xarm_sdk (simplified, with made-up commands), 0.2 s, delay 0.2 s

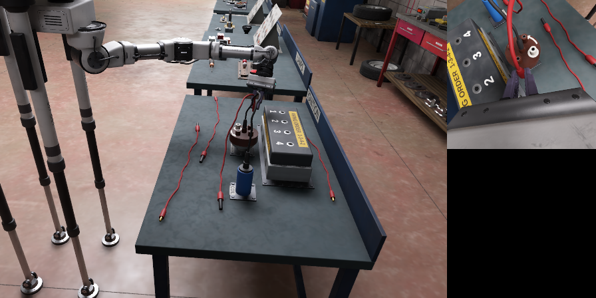R 846 85 941, -22 -63 -75, -94 35 -1, 13. Base. Camera 732 -1163 1502, 0 85 -53, 100 4 6
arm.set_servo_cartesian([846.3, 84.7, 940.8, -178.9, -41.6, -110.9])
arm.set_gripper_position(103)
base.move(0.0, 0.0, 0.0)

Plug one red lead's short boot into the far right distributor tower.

arm.set_servo_cartesian([847.2, 13.8, 942.1, -178.7, -48.8, -111.2])
arm.set_gripper_position(2)
base.move(-0.1, 0.0, 0.0)
